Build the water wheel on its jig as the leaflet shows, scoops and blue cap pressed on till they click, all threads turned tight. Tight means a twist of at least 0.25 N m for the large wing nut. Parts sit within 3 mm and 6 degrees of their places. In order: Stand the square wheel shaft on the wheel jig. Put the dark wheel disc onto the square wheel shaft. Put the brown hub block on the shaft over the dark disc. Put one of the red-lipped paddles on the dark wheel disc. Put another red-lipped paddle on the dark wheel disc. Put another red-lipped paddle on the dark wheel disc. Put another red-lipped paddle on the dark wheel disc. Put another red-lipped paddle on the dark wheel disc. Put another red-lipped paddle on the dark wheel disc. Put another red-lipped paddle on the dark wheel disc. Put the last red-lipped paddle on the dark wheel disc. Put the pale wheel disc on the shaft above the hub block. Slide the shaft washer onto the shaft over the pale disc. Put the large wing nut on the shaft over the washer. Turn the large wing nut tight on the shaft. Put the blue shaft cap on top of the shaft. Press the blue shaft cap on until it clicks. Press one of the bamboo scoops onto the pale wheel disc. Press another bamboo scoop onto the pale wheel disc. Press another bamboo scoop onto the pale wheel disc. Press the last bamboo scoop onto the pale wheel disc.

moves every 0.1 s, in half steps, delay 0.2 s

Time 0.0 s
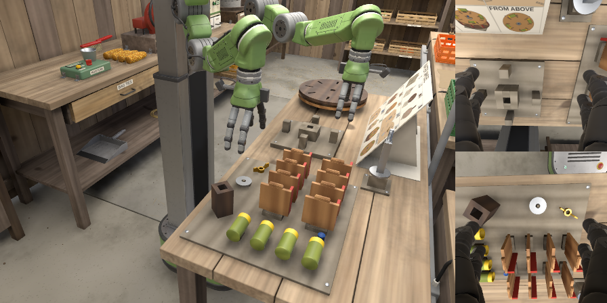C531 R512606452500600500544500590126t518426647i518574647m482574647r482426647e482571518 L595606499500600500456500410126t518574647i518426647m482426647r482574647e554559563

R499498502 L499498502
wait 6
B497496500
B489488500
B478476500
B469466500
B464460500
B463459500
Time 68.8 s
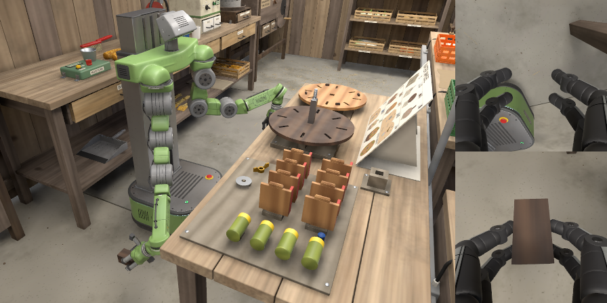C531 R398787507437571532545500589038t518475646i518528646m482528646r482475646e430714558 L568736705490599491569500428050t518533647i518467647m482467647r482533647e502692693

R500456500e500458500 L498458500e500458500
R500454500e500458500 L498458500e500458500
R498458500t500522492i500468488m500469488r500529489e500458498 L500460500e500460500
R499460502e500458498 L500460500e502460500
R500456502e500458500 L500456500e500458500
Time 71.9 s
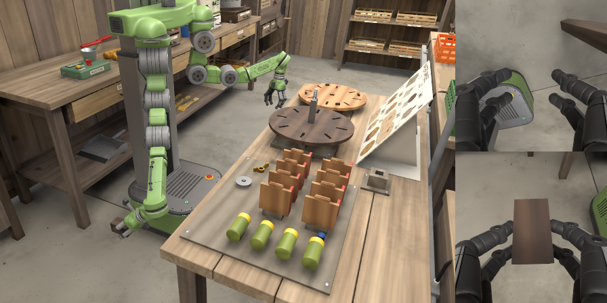C531 R398741507437571532545500589038t518474646i518528646m482528646r482474646e430667557 L569691705490599491569500428050t518533647i518467647m482467647r482533647e502647693

R499456502t500522492i500468488m500470488r500529489e500462502 L500458500e502460500
R499460502i500467488m500469488r500530488e500460500 L498460500e500460500
R500460500i500468488e500460498 L499460502e500460500
R500460500e500460498 L499460502e500462500
R500462500e500462498 L500462500e502462500
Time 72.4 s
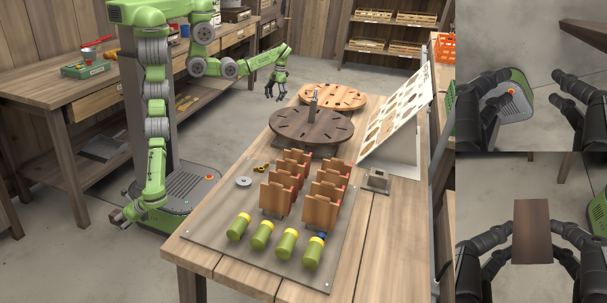C531 R398730507437571532545500589038t518474647i518528646m482528646r482474646e430658558 L568680705490599491569500428050t518533647i518467647m482467647r482533647e502636693

R498460500e500462500 L500460500e502462500
R498462500e500462500 L498462500e500462500
R499460502e500462500 L499460502e500462500
R500460502i500469489m500470489r500529489e500462500 L499462502e500462500
R500460500e500460498 L500462502e502462500
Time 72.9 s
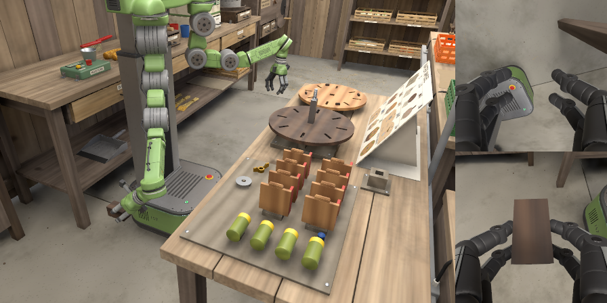C531 R398720507437571532545500589038t518474647i518528646m482528646r482474646e430647558 L568670705490599491569500428050t518533647i518467647m482467647r482533647e502625693

R500460500e500460498 L498460500e500460500
R498458500e500460500 L498458500e500460500
R499460502e500460500 L498460500e500462500
R500460502e500460500 L500462500e502462500
R500460500e500462498 L500460502e502460500
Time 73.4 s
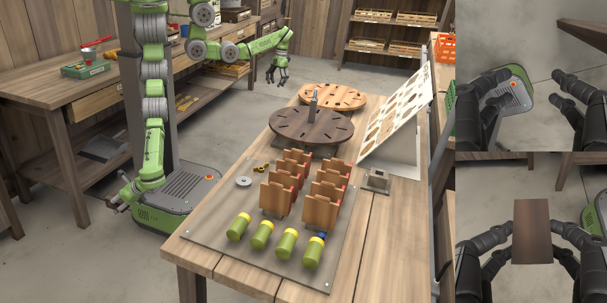C531 R398708507437571532545500589038t518474647i518528646m482528646r482474646e430634558 L568658705490599491569500428050t518533647i518467647m482467647r482533647e502613693

R500460500e500462500 L499460502e500460500
R499460502e500462500 L499460502e500460500
R499458502e500460500 L498460500e500462500
R498458500e500460498 L498460500e500462500
R500464500e501462498 L498464500e500464500
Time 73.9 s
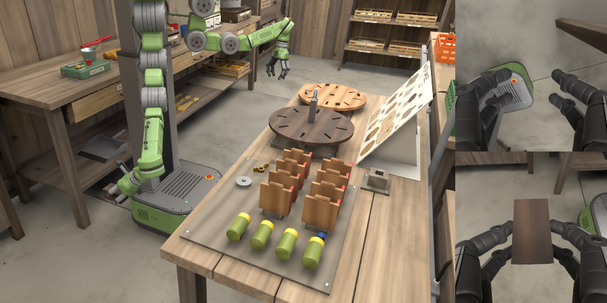C531 R398699507437571532545500589038t518474647i518528646m482528646r482474646e430626558 L568648705490599491569500428050t518533647i518467647m482467647r482533647e502604693

R500464500e500464498 L499462502e502464500
R498464500e500464500 L499464502e502464500
R499462502e500464500 L500462502e500464500
R499460502e500462500 L498462500e500462500
R500460500e500460498 L498460500e500462500
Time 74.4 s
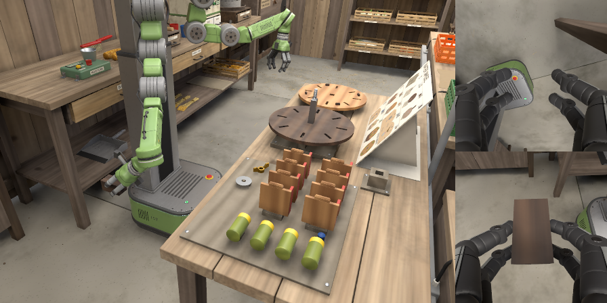C531 R398689507437571532545500589038t518474647i518528646m482528646r482474646e430616558 L568638705490599491569500428050t518533647i518467647m482467647r482533647e502594693

R500460500e500462498 L498462500e500462500
R500462502e500464500 L500462502e502462500
R499462502e500464500 L500462502e502462500
R498462500e500462498 L499464502e500464500
R498462500e500462498 L498464500e500466500
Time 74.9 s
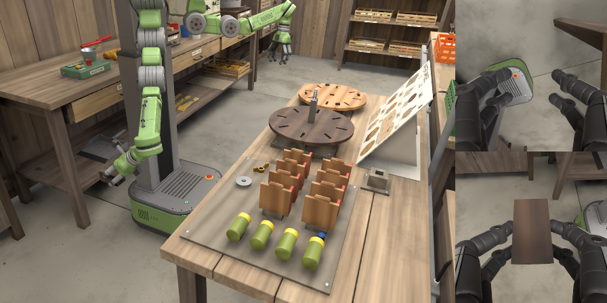C531 R398678507437571532545500589038t518474647i518528646m482528646r482474646e430606558 L569628705490599491569500428050t518533647i518467647m482467647r482533647e502584693

R498464500e500464498 L498464500e500466500
R499466502e500466500 L499464502e500466500
R500462502e500464500 L499464502e500464500
R500460502e500462500 L498462500e500462500
R498462500e500462498 L498462500e500462500
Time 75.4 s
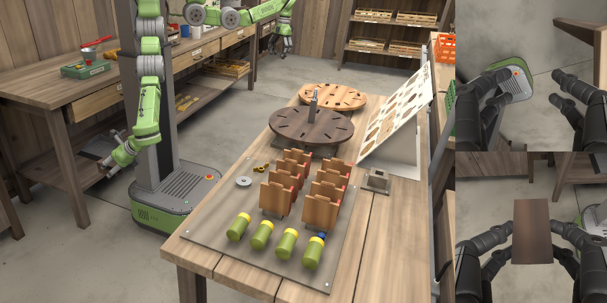C531 R398669507437571532545500589038t518474647i518528646m482528646r482474646e430596558 L568618705490599491569500428050t518533647i518467647m482467647r482533647e502574693

R498464500e500464498 L499464502e500464500
R500464500e500464498 L499464502e502464500
R500462502e500464500 L499464502e502464500
R499462502e500464500 L499462502e502464500
R499464502e500464498 L499464502e502466500
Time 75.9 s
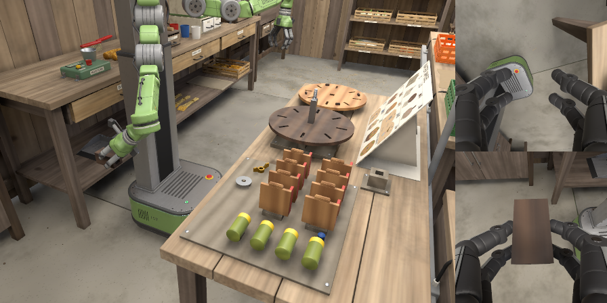C531 R398659507437571532545500589038t518474647i518528646m482528646r482474646e430586558 L568608705490599491569500428050t518533647i518467647m482467647r482533647e502564693

R498464500e500464498 L498464500e502466500
R498464500e500466498 L498466500e500466500
R498470500e501468498 L498470500e500470500
R500478502e501470496 L499478502e500474500
R500484502e501476494 L499486502e500482500
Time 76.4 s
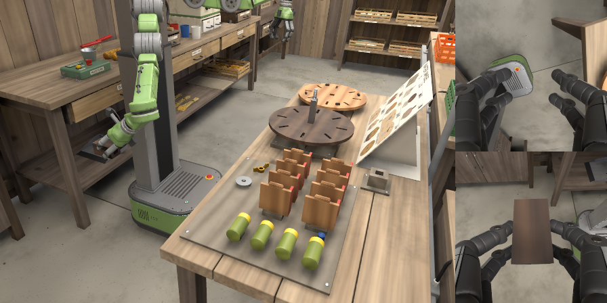C531 R398649507437571532545500589038t518474647i518528646m482528646r482474646e430576558 L568599705490599491569500428050t518533647i518467647m482467647r482533647e502555693

L499492502
hold
hold
R498496500e500498498 Le500500500
hold
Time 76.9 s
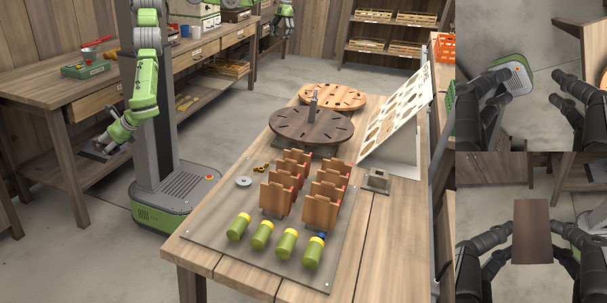C531 R398647507437571532545500589038t518474647i518528646m482528646r482474646e430572557 L568597705490599491569500428050t518533647i518467647m482467647r482533647e502551693

hold
B502498500
B508494500
B517488500
B526481500
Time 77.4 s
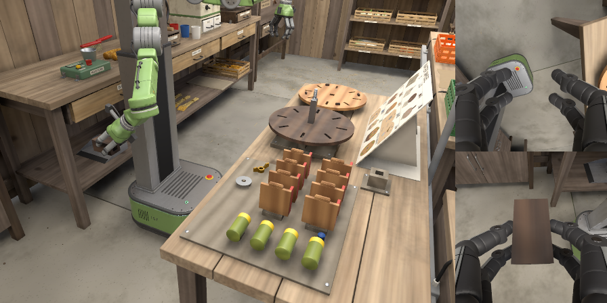C531 R398646506437571532545500589038t518474647i518528646m482528646r482474646e430571557 L569596704490599491569500428050t518533647i518467647m482467647r482533647e502551692

B533474499
B540469499
L502498491 B546465499
B550463499
Rt500516495i500478493m500479493r500521493 B552461499
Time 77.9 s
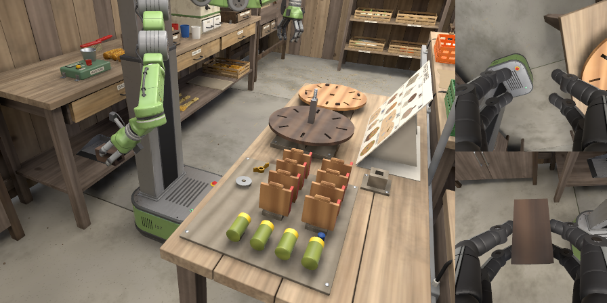C531 R408646488437571532545500589038t518474647i518528646m482528646r482474646e439571540 L578596685490599491569500428050t518533647i518467647m482467647r482533647e510551676

Ri500476493m500478493r500522493 B552460500
Rt500519494i500473491m500475492r500525491 B552461500
Rt500521492i500470489m500471489r500528489 B550462499
Rt500522492i500468488m500470489r500530488 B546465499
Rr500529488 B542468499
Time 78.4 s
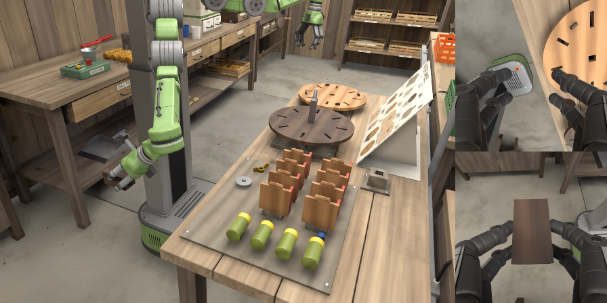C531 R424647456437571532545500589038t518474647i518528646m482528646r482474646e454571509 L595596653490599491569500428050t518533647i518467647m482467647r482533647e526551644

B536474499
Ri500469488 B528479499
B519485500
B510492500
hold
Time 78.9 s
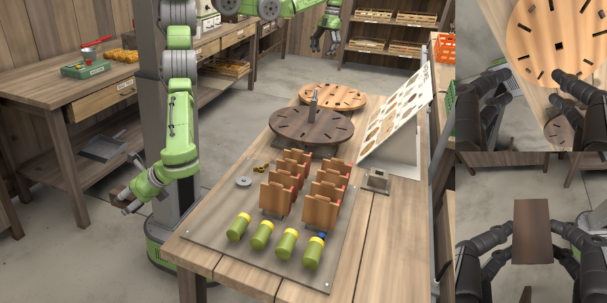C531 R434647433437571533546500589038t518474647i518528646m482528646r482474646e466571486 L606596630490599491569501427050t518533647i518467647m482467647r482533647e538551620

hold
hold
hold
hold
hold
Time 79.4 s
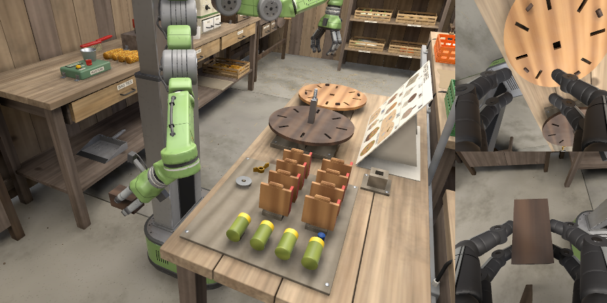C531 R434646433437571532546500589038t518474647i518528646m482528646r482474646e467571483 L606596630490599491569500427050t518533647i518467647m482467647r482533647e539551618

hold
hold
hold
hold
R515492501497500497500
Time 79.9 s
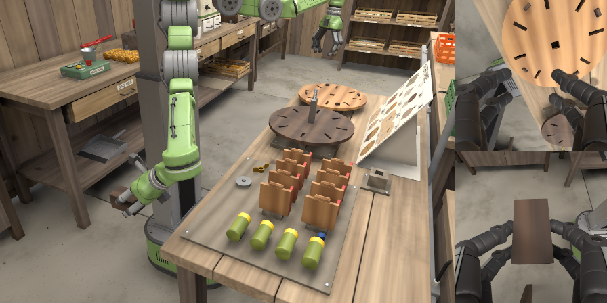C531 R435647432437571532546500589038t518474647i518528646m482528646r482474646e467571482 L607596628490599491569500427050t518533647i518467647m482467647r482533647e540551617

R533484498496500493500
R555474497495500489500
R574468499492500485500
R587462502492500481500
R594458505491500480500
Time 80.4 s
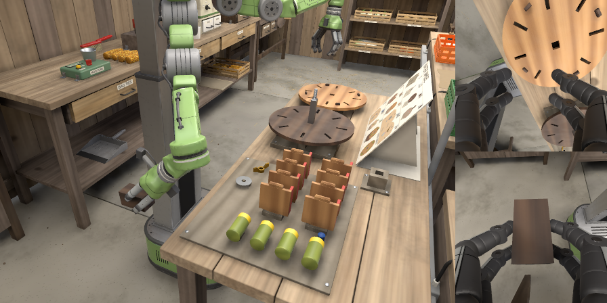C531 R444643432442576530546500589038t518474647i518528646m482528646r482474646e469571485 L607596629490599491569500427050t518533647i518467647m482467647r482533647e540551617

R596458504489500480500
R596458506491502480500
R596458508491502480500
R597460510491500480500
R595460512491500480500
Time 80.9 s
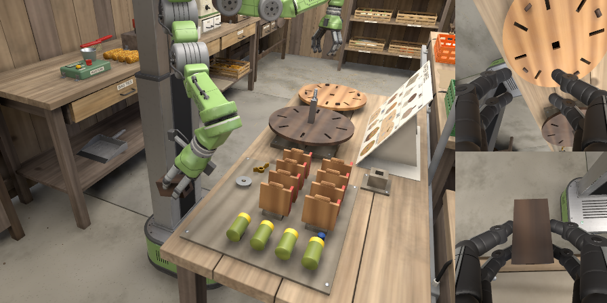C531 R470632433457587522545501589038t518474647i518528646m482528646r482474646e473568491 L607596629490599491569500427050t518533647i518467647m482467647r482533647e540551617

R596458514491500478500
R594458517491502478500
R592458517491502480500
R593460521491500480500
R594460523491500478500
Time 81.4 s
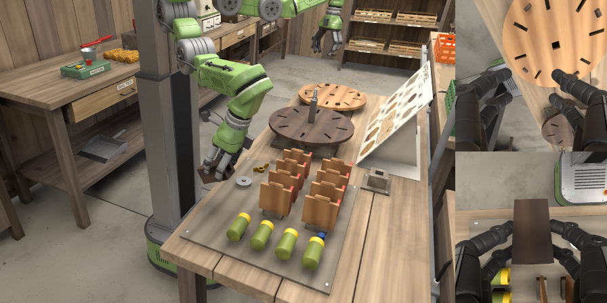C531 R497622436474596513546500589038t518474647i518528646m482528646r482474646e477566496 L607596629490599491569500427050t518533647i518467647m482467647r482533647e540551617

R593460527491500478500e513494513
R591460530491500480500e513492513
R590458532491500480500e515498513
R589460537491500480500e515504513
R587460539491500478500
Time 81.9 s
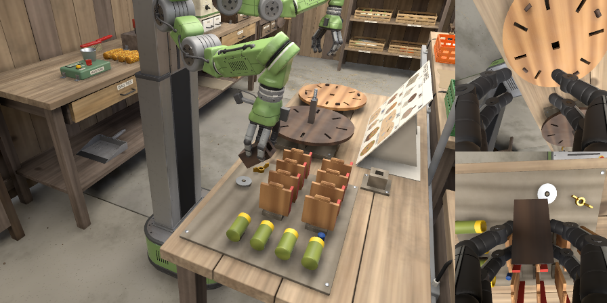C531 R526610444494600503545500589038t518474647i518528646m482528646r482474646e481565500 L607596629490599491569500427050t518533647i518467647m482467647r482533647e540551617

R586460543491500478500
R583460548491500480500
R580462553489500480500
R577462558489500478500
R572464563491500478500
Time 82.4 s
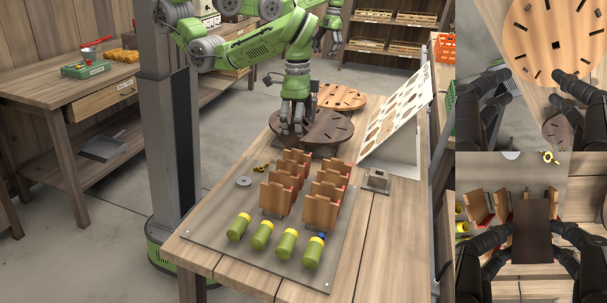C531 R548601455511599494545500589038t518474647i518528646m482528646r482474646e485567503 L607596629490599491569500427050t518533647i518467647m482467647r482533647e540551617

R567464568491500478500
R565466573491500480500
R558468581491498480500
R551472587491498480500
R540476591491500480500
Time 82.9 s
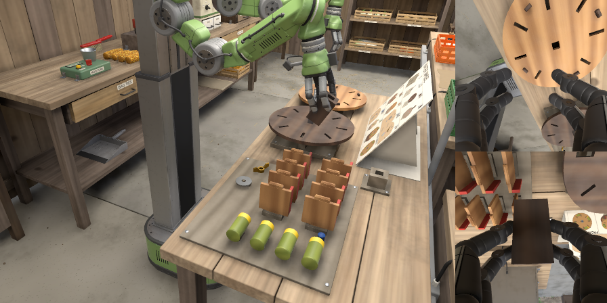C531 R568591473529594485545500589038t518474647i518528646m482528646r482474646e488570509 L607596629490599491569500427050t518533647i518467647m482467647r482533647e540551617

R533478597491500478500
R522482602491500478500
R510488602491498480500
R500492605491498480500
R491496603491500480500
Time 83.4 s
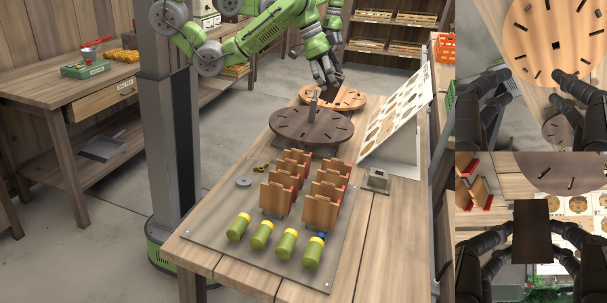C531 R578585502549584475545500589038t518474647i518528646m482528646r482474646e484576520 L607596629490599491569500427050t518533647i518467647m482467647r482533647e540551617

R484502596493500481500
R479506585494498483500t500516495i500477493m500479493r500521493
R480510562495498487500m500479494r500520494
R482510539496500491500
R490506519m500478493r500521493
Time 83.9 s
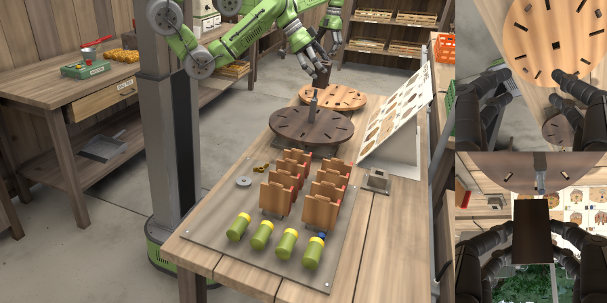C531 R575585525561573470545500590038t518474647i518528647m482528646r482474646e475579525 L607596629490599491569500427050t518533647i518467647m482467647r482533647e540551617

hold
R498500499502498500500
hold
hold
hold
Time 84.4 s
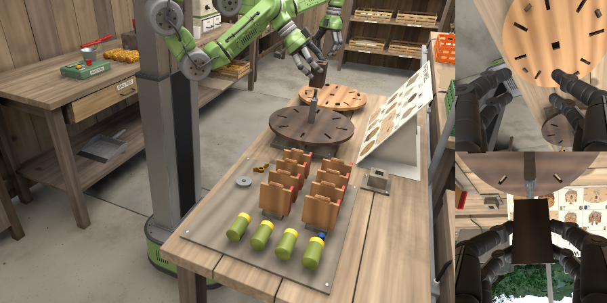C531 R574586529563571469544499590038t518474647i518528647m482528646r482474646e472580524 L607597629490599491569500427050t518533647i518467647m482467647r482533647e540551617

hold
R496500499
hold
R496498499
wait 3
R498512499
R498526499
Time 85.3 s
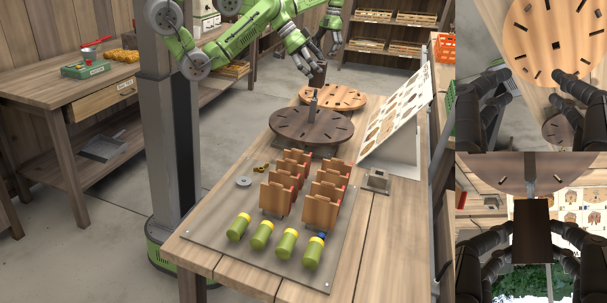C531 R574586529563571469544499590038t518474647i518528647m482528646r482474646e472580524 L607596629490599491569500427050t518533647i518467647m482467647r482533647e540551617

R498536499498502499500
R498538499
R496532499
R496524499
R498518500
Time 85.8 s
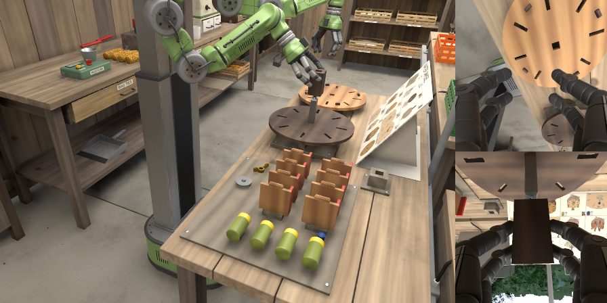C531 R574595528563571468545500589038t518474647i518528647m482528646r482474646e468582523 L607596629490599491569500427050t518533647i518467647m482467647r482533647e540551617

R498514500
R496518499
R496526499
R498538499
R498550499
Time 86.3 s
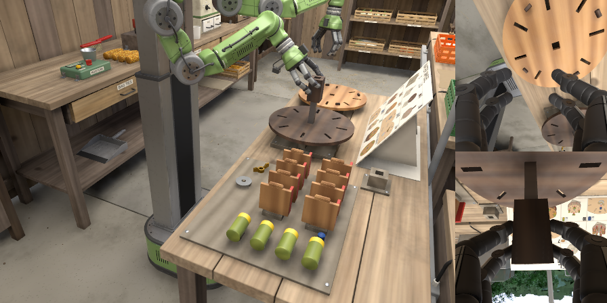C531 R574600528563571468545500589038t518474647i518528647m482528646r482474646e467583523 L607597629490599491569500427050t518533647i518467647m482467647r482533647e540551617

R496556499
R496554499
R496550499t500518494i500473491m500475492r500524491
R496546499t500520493i500470489m500472490r500527490
R496534499t500522492i500468488m500469489r500530488
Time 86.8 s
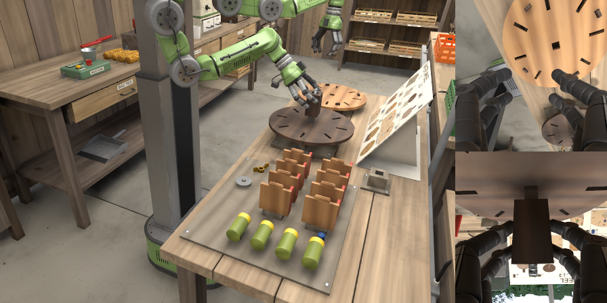C531 R574614528563570468545500589038t518474647i518528647m482528646r482474646e464585521 L607596629490599491569500427050t518533647i518467647m482467647r482533647e540551617

R496522499
Rm500470489r500529488
Ri500469488
Rt500519494i500473491m500474492r500525491
Rt500521493i500470490m500472490r500527490
